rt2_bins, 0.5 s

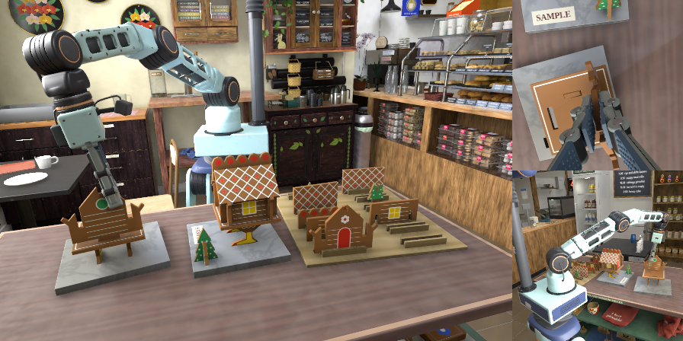R 654 -177 176, -7 17 -98, 92 38 0, 7. Base. Camera 1284 114 427, -95 0 -31, 1 100 -4

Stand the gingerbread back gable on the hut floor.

0 128 128 122 128 128 128 243 128 128 128
